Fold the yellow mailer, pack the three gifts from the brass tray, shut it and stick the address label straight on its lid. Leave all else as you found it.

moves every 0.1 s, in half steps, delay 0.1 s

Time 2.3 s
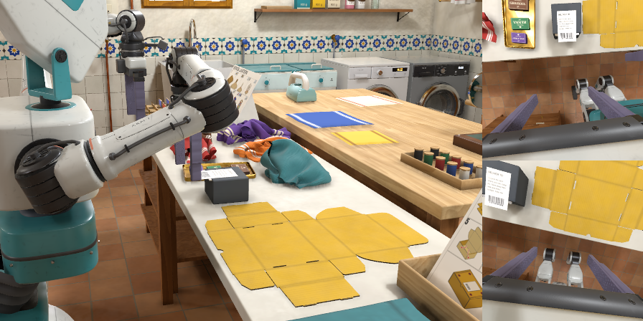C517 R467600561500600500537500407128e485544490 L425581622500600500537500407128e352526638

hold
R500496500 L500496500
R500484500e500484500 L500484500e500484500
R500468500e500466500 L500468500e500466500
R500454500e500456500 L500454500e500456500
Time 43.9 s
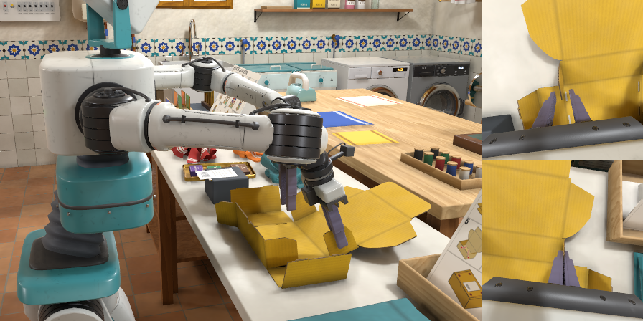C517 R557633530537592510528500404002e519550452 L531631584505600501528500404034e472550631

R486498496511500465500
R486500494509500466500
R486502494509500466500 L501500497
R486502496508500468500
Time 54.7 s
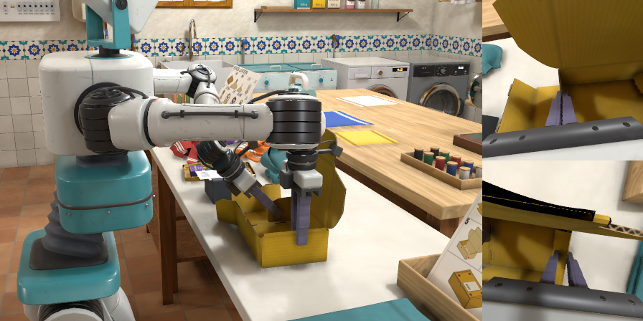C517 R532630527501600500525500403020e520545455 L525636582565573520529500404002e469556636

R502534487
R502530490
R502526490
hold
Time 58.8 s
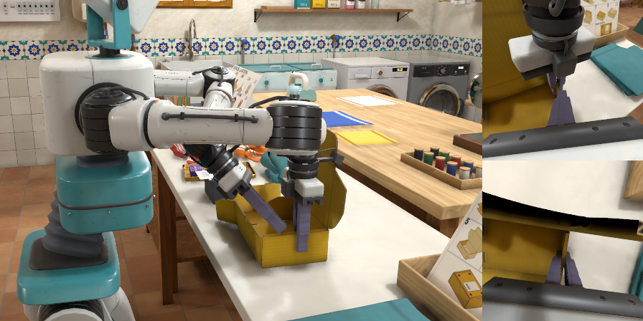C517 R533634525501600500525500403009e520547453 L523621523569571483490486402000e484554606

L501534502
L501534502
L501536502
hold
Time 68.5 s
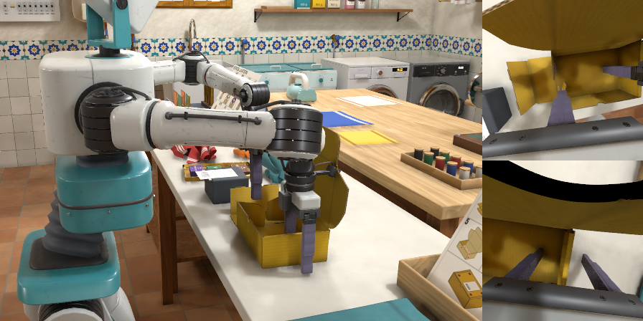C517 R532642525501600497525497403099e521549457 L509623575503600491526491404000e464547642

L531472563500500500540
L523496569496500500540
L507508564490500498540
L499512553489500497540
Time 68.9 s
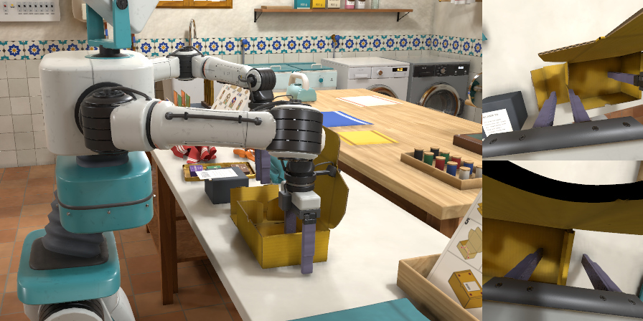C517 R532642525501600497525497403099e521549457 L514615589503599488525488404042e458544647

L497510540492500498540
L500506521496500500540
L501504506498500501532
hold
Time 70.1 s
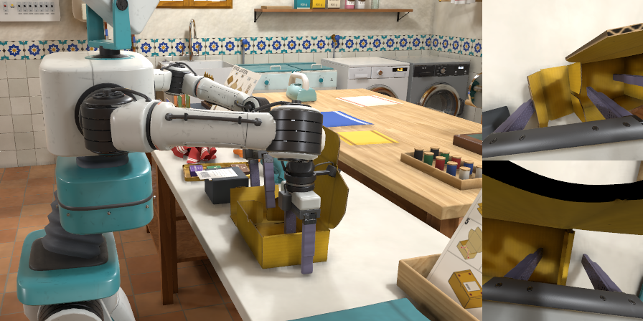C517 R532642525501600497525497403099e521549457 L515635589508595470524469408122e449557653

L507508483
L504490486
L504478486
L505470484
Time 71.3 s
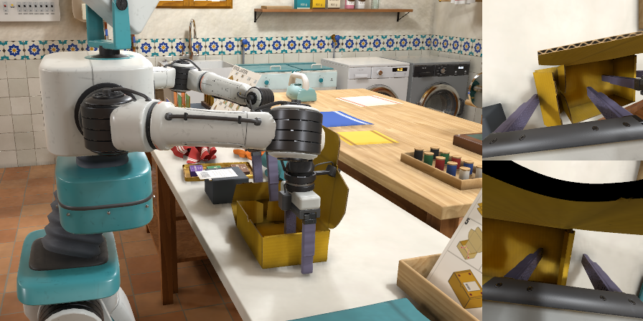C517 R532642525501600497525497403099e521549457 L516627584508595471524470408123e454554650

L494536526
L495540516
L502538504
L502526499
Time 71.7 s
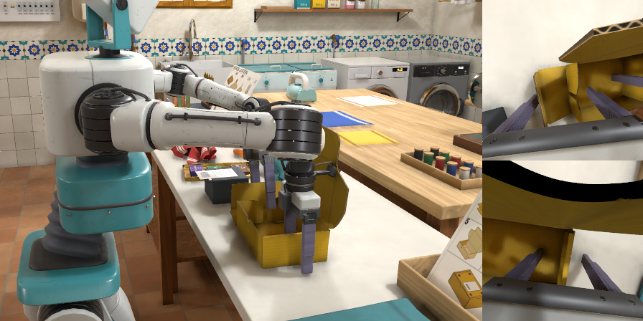C517 R532642525501600497525497403099e521549457 L515635588508595470524469408122e450557652

hold
hold
hold
L504498491
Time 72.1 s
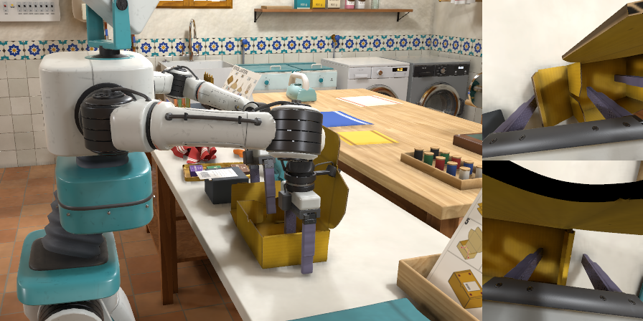C517 R532642525501600497525497403099e521549457 L515637588508595470524469408122e450559652

L508492480500500500492
L508476480492500498500e504490498
L505458484484500495478
L506448481477500494500
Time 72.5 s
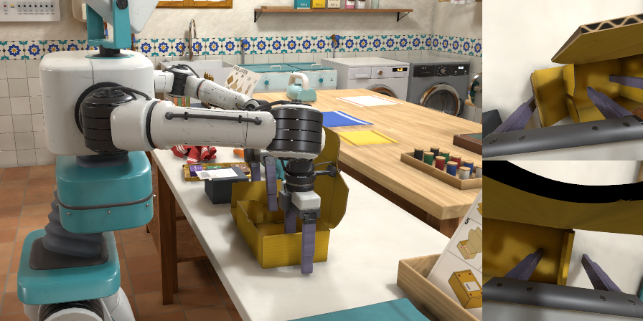C517 R532642525501600497525497403099e521549457 L516634585508595468524467409123e451558651

R499514498 L508448473471500493489
L508456473468500492500
L507458476466500491500
L507464478464500492500
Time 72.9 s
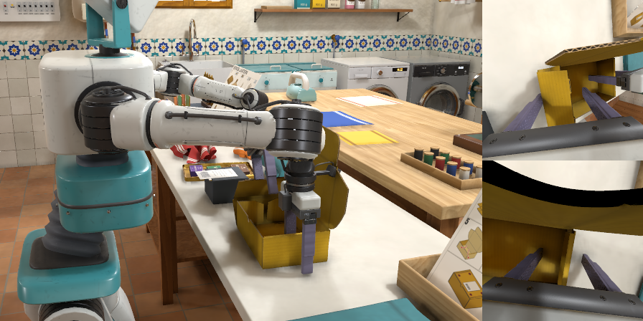C517 R532642525501600497525497403099e521549457 L517623581514585449521447418099e446558654

L507472483464500492500
L507476483463500490500
L507480483465500489500
L506484486470500491500
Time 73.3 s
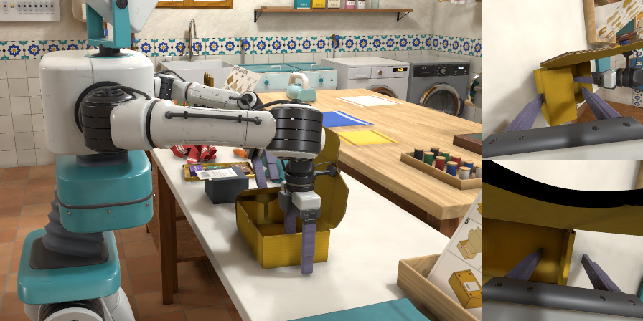C517 R532642525501600497525497403099e521549457 L518616577519567429517426435099e439563657

L506488490477500494500
L504494495486500499500
hold
hold
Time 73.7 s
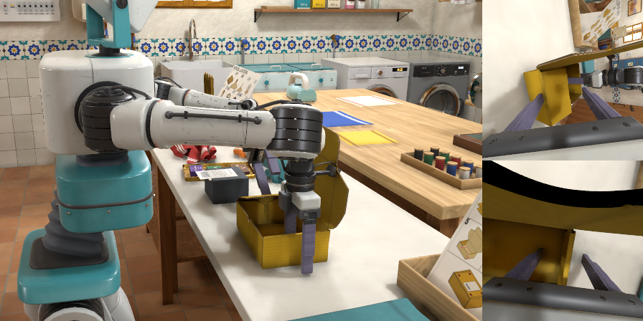C517 R532642525501600497525497403099e521549457 L519614575521556420514417446099e436568657

L500502500500500500463
hold
hold
hold
hold
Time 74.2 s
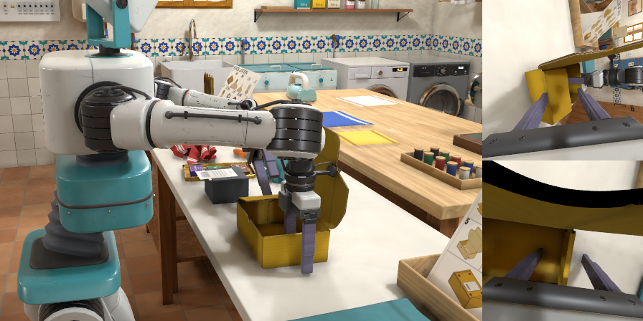C517 R532642525501600497525497403099e521549457 L519614576521556420514417445076e435568657

hold
L502502495500500500500
L502510495511500503500
L501518497522500507500
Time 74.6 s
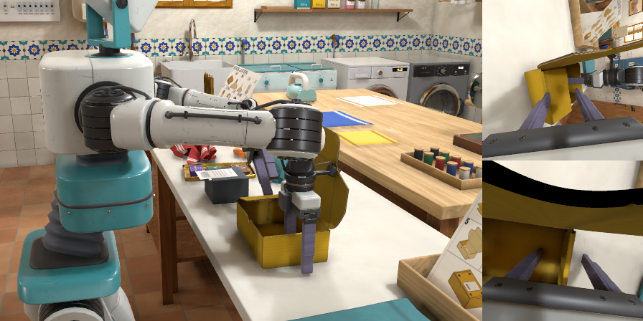C517 R532642525501600497525497403099e521549457 L519614575521558421514418444061e435568657

L500526500526500506500e528470497
L499530503527500508500e528474494
L498536505530500509500e531478490
L498542505530500509496
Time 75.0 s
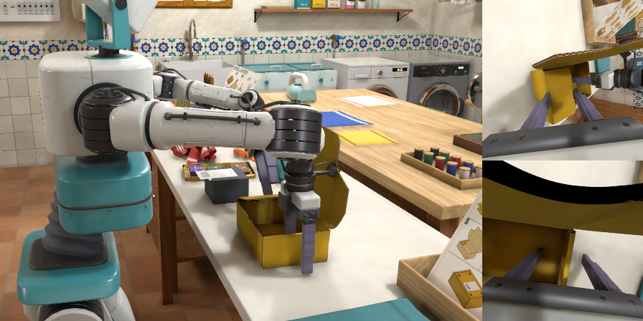C517 R532642525501600497525497403099e521549457 L519616575518572433518431430059e441562656

L497544504532500510500
L498548501538500512492
L498552501538502512500
L496554502538502512486
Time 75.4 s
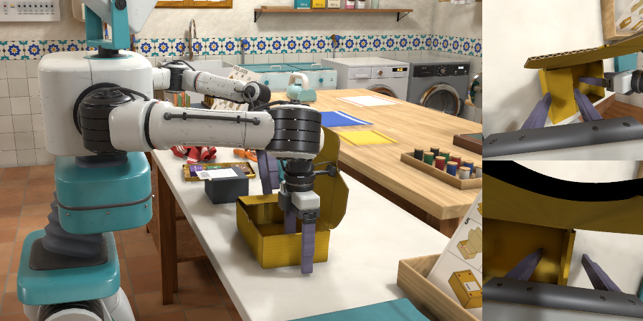C517 R532642525502600497525497403099e521549458 L519618575513587453522452415052e449555653

L497552506538500512500
L498554508538500512495
L496558509538500512500
L496562509535500511493
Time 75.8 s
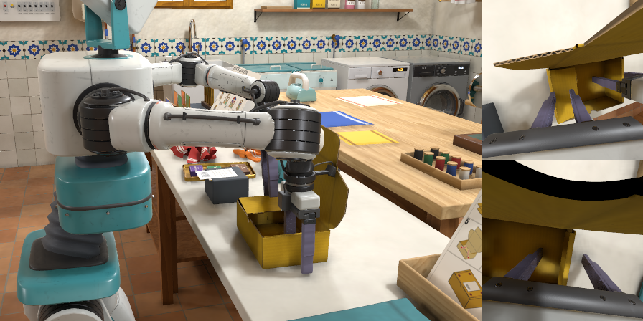C517 R532642525502600497525497403099e521549458 L519621575507597475524474406035e461549644

L496568514530500509500
L496570514523500508491
L494568519514500504500
L495572516504500503491
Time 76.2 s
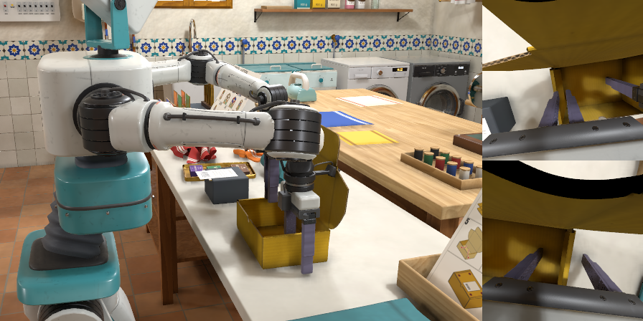C517 R532642525502600497525497403099e521549458 L519624576501600500525499403018e471546634

R504504503498500501500 L506506503498500501500
L508506498498500501509
hold
R502504499
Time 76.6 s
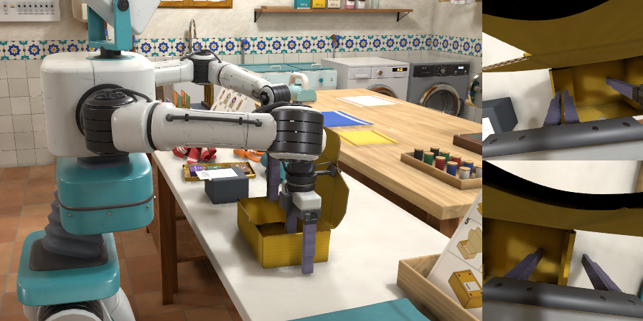C517 R532642526501600498525498403100e521549457 L520623576500600501525501403008e471545633

hold
L498512505
L497508504
L499506503
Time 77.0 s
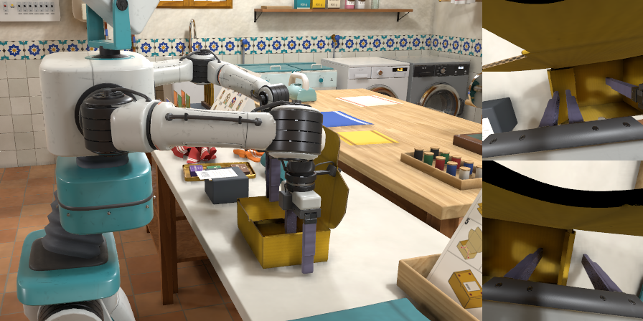C517 R532642526501600497525497403100e521549458 L520623576501600501525500403017e471545633

hold
L500506500
L498504501498500501512
R502508499 L498496501
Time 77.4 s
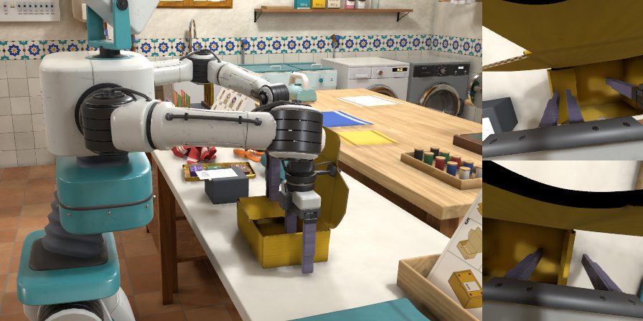C517 R532642526501600497525497403100e521549458 L520623576501600501525500403018e471545633

R502510499 L497490504499498503534
R501514497 L496490514
L493496522
R501514497
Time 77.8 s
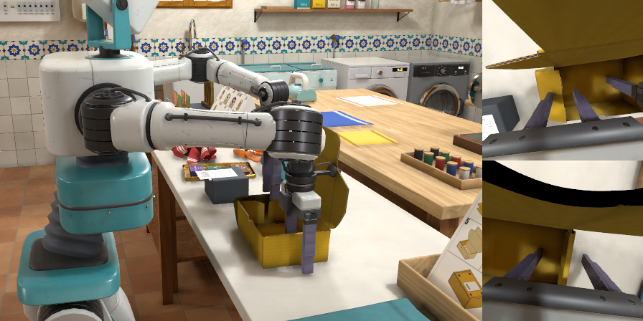C517 R532642526501600498525498403099e521549457 L519621578500600500526500403052e470544634

hold
hold
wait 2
L501504502
hold
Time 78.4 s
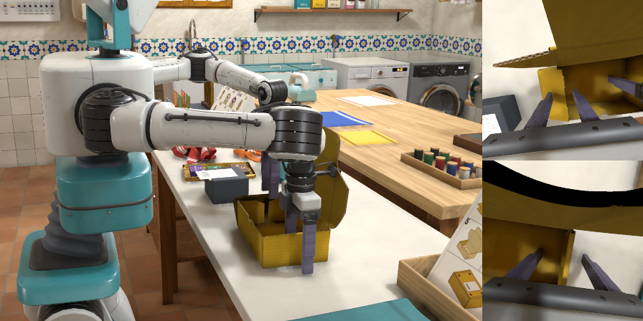C517 R532642526501600498525498403099e521550457 L518621579500600500526500403052e469544635

hold
L503502501
hold
L503502501498500501532
L502492504489502497500
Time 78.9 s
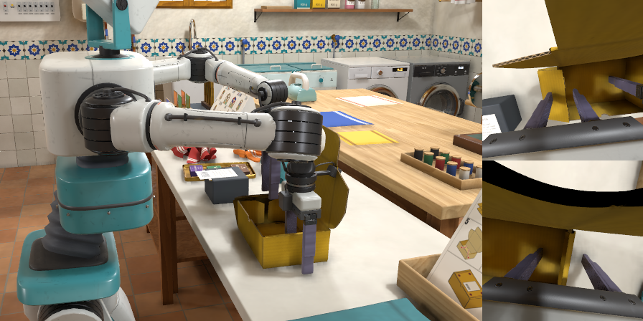C517 R532642526501600498525498403099e521550457 L518621580500600500526500403052e469544635

L500480509474502494500
L498482522466502491500
L496494534463500490500
L494506535461500491500
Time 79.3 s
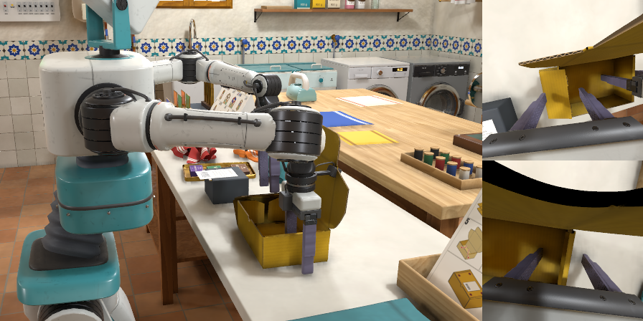C517 R532642526501600499525498403099e521550457 L518618583505598481524480405084e461546644

L493514533461500491500
L495520525464500492500
L498524513464500492500
L503526496463500490500
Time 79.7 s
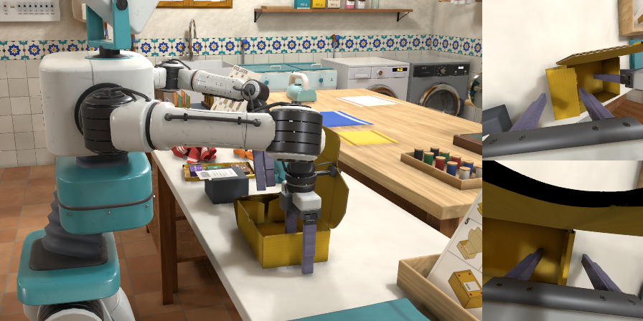C517 R532642526501600499525498403099e521550457 L516621589511588454521453414084e445555655

L507524483463500490494
L507512476472500494500
L508496473487500498486
L509490475503500501500e520486494
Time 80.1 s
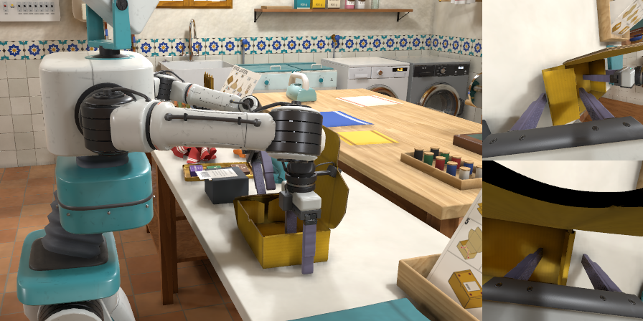C517 R532642526501600499525498403099e520550457 L517624585516575435518433428084e438563657

L507494476513500502484
L506500474519500506500
L506506474524500507494
L507510476527500508500
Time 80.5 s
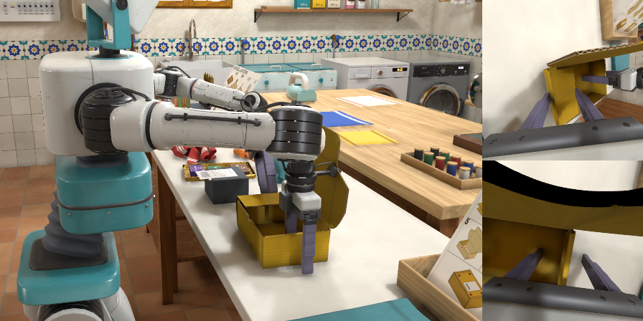C517 R532642526501600498525498403099e521550457 L519623580515580442519440422062e443560655

L508512480529500507496
L504514486529500507500
L503514494528500506500
L502510499518500504500
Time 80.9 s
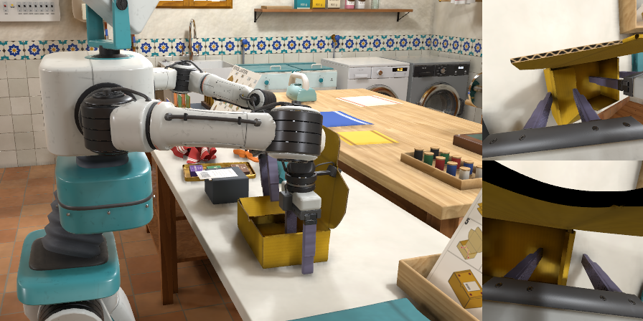C517 R532642526501600498525498403099e521550457 L520625576510591460522459412053e455555649

L502504499508500502500
hold
hold
L499506503511500503491
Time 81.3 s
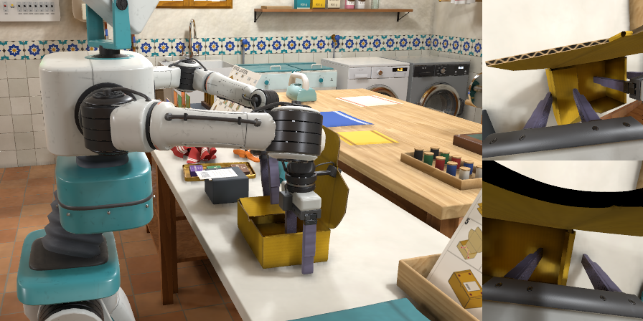C517 R532642526501600499525498403099e521550457 L520626576508595469523468408053e459553646

L498510505524500507484
L500514504532500508500
L500518504532500508475
L499518507526500506500
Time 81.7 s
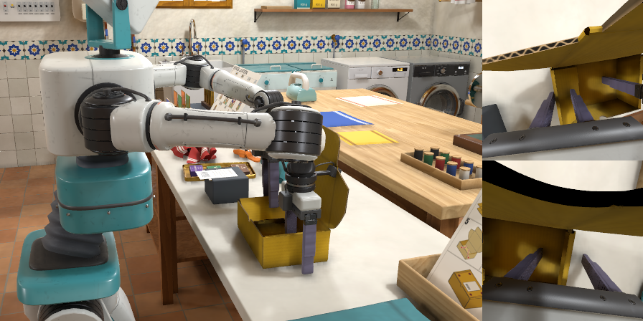C517 R532642526501600499525498403099e521550457 L519628577504599483524483404039e465550641

L501522502521502505490
L500524504513500502490
L500524500503500501490
L497524504498500501490
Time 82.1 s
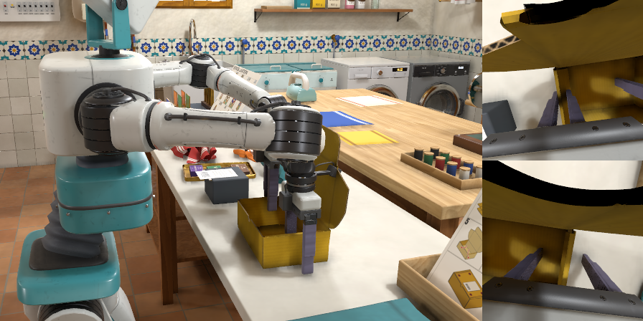C517 R532642526501600499525498403099e521550457 L519631580500600501525501403014e471548634

L498522501496500500495
L499518503
L497518504
L497518504
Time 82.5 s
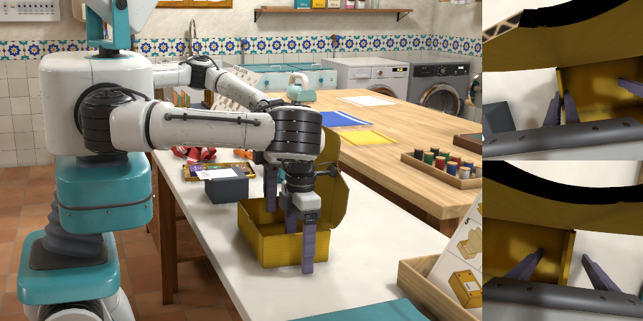C517 R532642526501600499525498403099e521550457 L519633580500600500525500403009e470549635

hold
hold
L497516504499500503496
L497516504499500503508
hold
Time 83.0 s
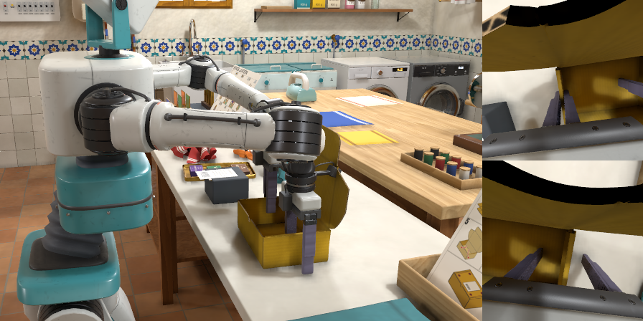C517 R532642526501600499525498403099e521550457 L519633580500600500525500403009e470549635

R501508497
R498478496
R494440497
R492408498 L497508504500500500500
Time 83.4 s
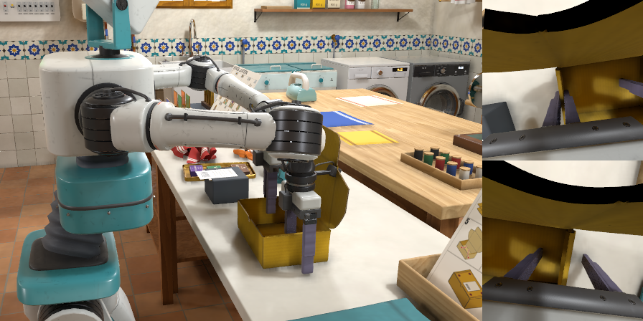C517 R532640525501600498525497403100e521549457 L519634580500600500525500403009e470550635

R487402500501500497460
R483418518507496492460
R480442538512492484460
R477470551516490478460e498476510
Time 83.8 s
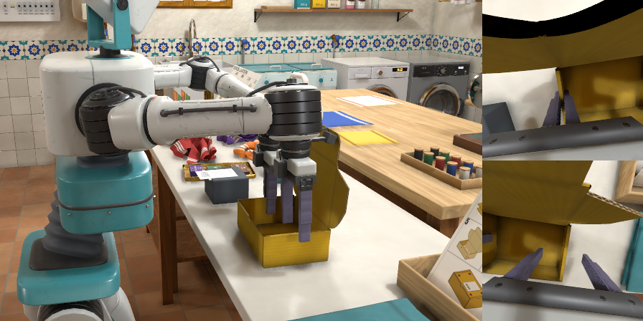C517 R529621527505600500526498403099e519539453 L519634581500600500525500403009e470550635

R477490560518488474460
R477498560520488474460
R476498561520488474460
R476498561520488474460
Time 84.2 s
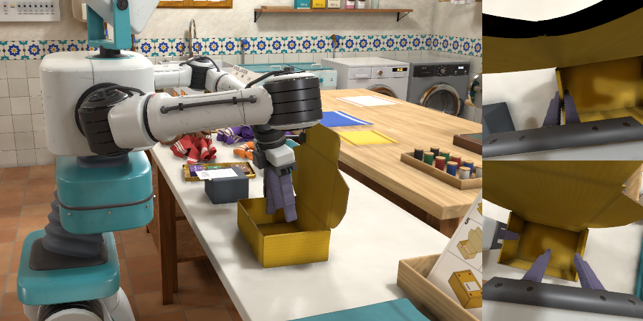C517 R524617539523596514534505406060e519536456 L519634581500600500525500403009e470550635

R476498561520488474500
R475496559520488474500
R475496559520488474500
R475496563520488474460
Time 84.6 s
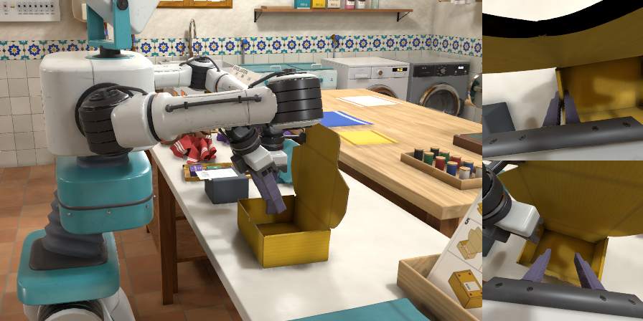C517 R519616550537588528543510410060e521538464 L519634581500600500525500403009e470550635

R473498569520488474470
R474504575516490480500
R475512577510494488500
R481516567
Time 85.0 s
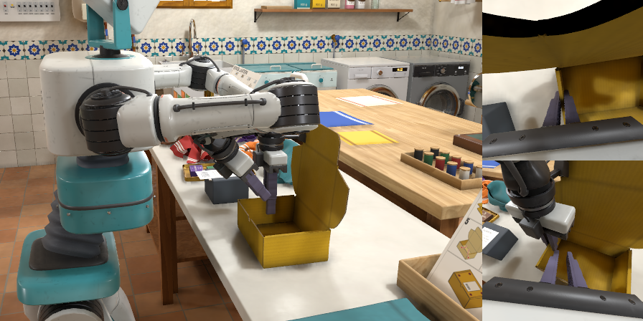C517 R513616566551574545553514417019e521544478 L519634581500600500525500403009e470550635

R487516552502498499500
R493520529
R498524508
R500526500
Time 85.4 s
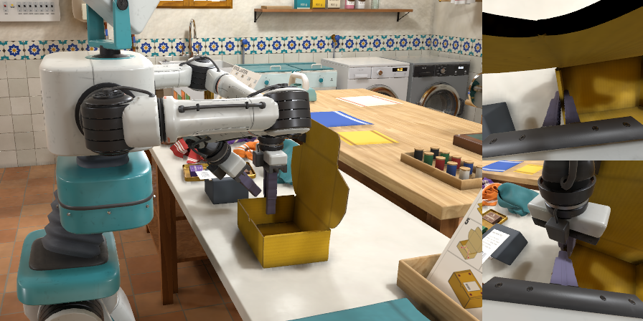C517 R510620578552572547555515418000e520548490 L519634581500600500525500403009e470550635

R502526499
R502532499498500501500
R502536499
R502534499
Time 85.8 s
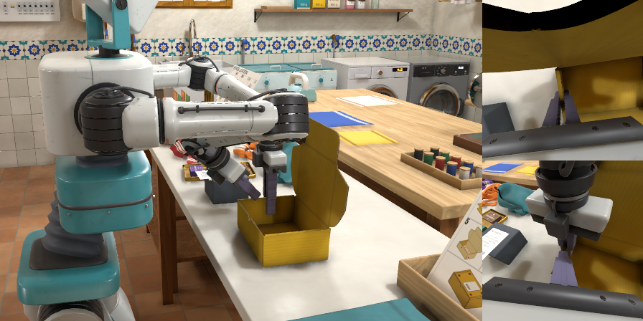C517 R509622578553570549555515418000e520550490 L518634581501600500525499403010e469550636

hold
hold
hold
hold
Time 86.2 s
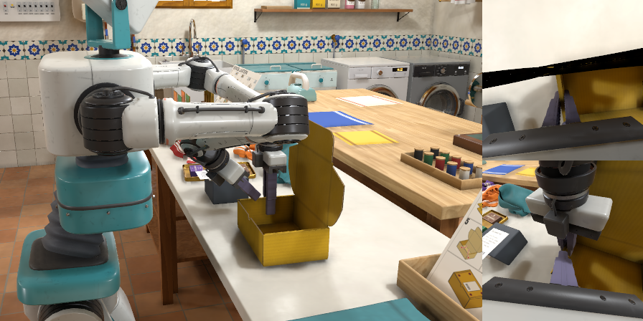C517 R509622578553569549555516418000e520551490 L518635581501600500525500403010e469550636

hold
hold
hold
R503526496 L499502498501500502530
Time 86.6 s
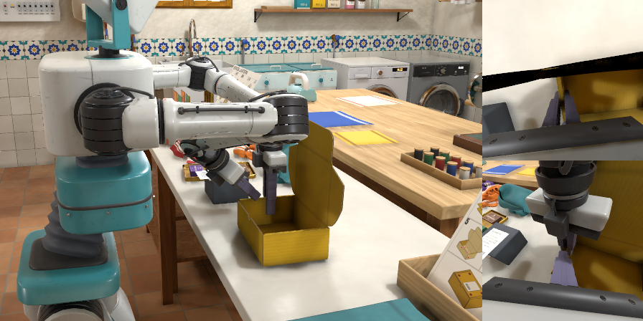C517 R509622578553569549555516418000e520551490 L518635581501600500525500403010e469550636

R504496486
R508460473494502506528
R517438455497512511500 L499502503
R521442441500522518500
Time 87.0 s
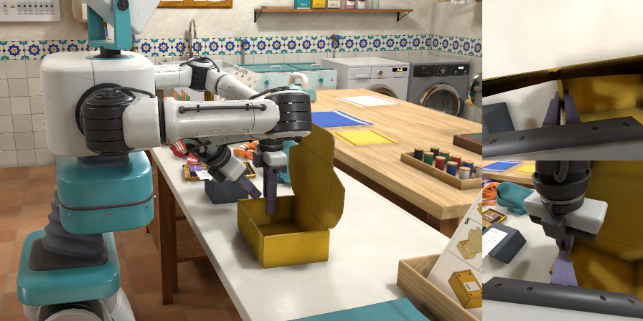C517 R510621576552571548555515418000e520547487 L518635581500600500525500403010e470550635

R524460439500528521500
R524470442501530522500 L500494500
R522474443501532522500 L497460499
R522476443499532523500 L494424501499498498540
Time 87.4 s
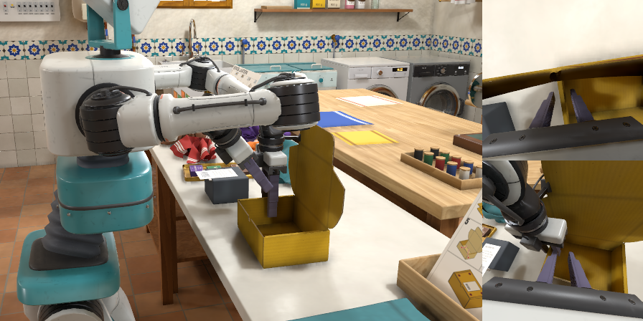C517 R515608562549579538535522409028e521541474 L518634581500600500525500403040e469550635

R522476443499530523500 L491414509496480497540e481452519
R522476443501530522500 L492424518494460494540
R522476443501530522500 L493450529493440490522
R521476446501530522500 L496476539492428486500
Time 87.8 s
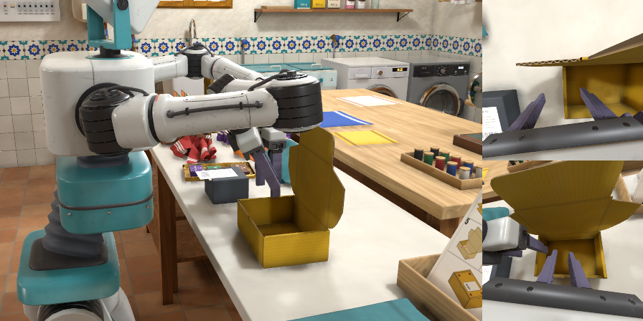C517 R519603552543586529512526404028e521538462 L517619582502600499535498406090e465541640

R521476446501530522500 L496490543492422484500
R521476446501530522500e485486456 L496492543490420485500
R522476448500532521500 L494492544490420485500
R521476450500532521500 L494492548491420487500
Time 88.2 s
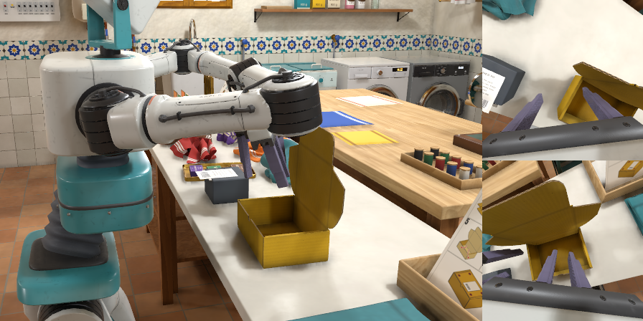C517 R525597538532593520483526405028e518536451 L516614592516599497582485444102e454540649

R524478456499532519500 L495494555489422488500e452498530
R527480461499534519500 L492494561488422486500
R528482467500534516500 L488494572486420487500
R530484468499534514500 L486496584484422488500
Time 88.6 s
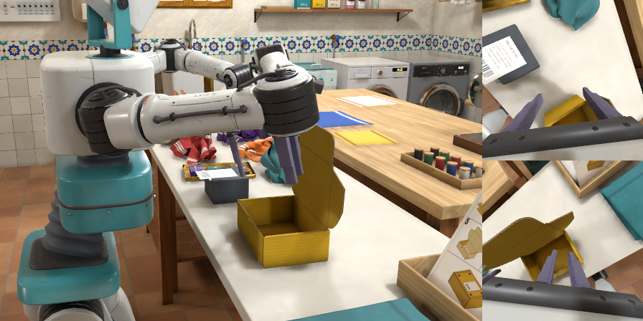C517 R530592528521597513456521413028e516535445 L514612603527596502596473501102e443540656

R531484472499534514500 L483500595484430491500
R532484479498536513500 L482502602483440493500
R533486480497536511500 L481502605483446493500
R536488483497536511500 L480504606483448493500
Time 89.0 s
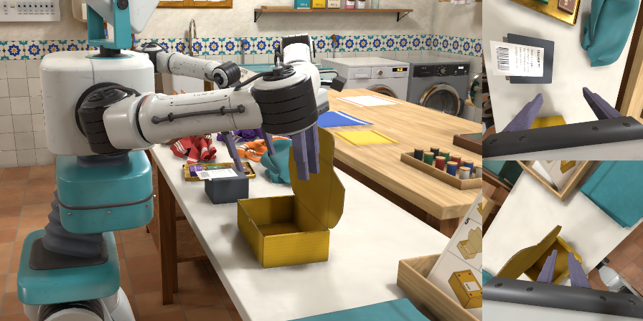C517 R536589522513599508433515428028e515534444 L510611623532594506579469553102e427544662

R537490485498536510500 L480504606481450494500
R536490487498536510500 L481504605480450492500
R536490490498536508500 L481502605482450492500
R536490490498536508500 L482502607483450493500
